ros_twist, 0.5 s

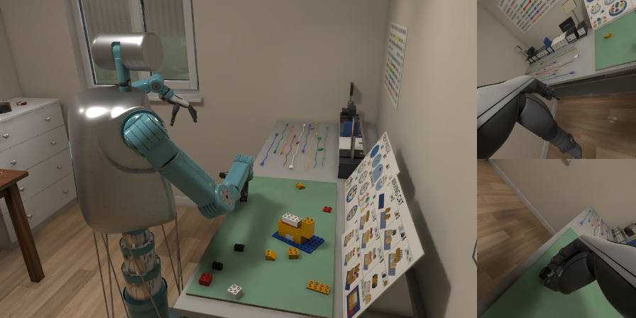R 465 37 36, 0 0 -100, 53 85 0, 13, tips 15 30 125, 24 57 126, 6 58 126. L 350 446 276, 0 0 -100, -100 0 0, 96, tips 15 12 123, 21 -106 124, 4 -106 125. Base. Camera -121 -1202 781, 38 84 -39, 90 -43 -3

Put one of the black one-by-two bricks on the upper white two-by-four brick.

right_twist: {linear: {x: 0.006, y: -0.103, z: 0.069}, angular: {x: 0.00, y: 0.01, z: 0.32}}
right_gripper: {position: 0.000}
right_thumb: {thumb_x: 0.005, thumb_y: 0.060, thumb_z: -0.021}
right_index: {index_x: -0.005, index_y: -0.030, index_z: -0.011}
right_middle: {middle_x: -0.002, middle_y: -0.019, middle_z: -0.015}
left_twist: {linear: {x: 0.000, y: 0.000, z: 0.000}, angular: {x: 0.00, y: 0.00, z: 0.00}}
left_gripper: {position: 0.096}
left_thumb: {thumb_x: 0.000, thumb_y: 0.000, thumb_z: 0.000}
left_index: {index_x: 0.000, index_y: 0.000, index_z: 0.000}
left_middle: {middle_x: 0.000, middle_y: 0.000, middle_z: 0.000}
cmd_vel: {linear: {x: 0.000, y: 0.000}, angular: {z: 0.000}}
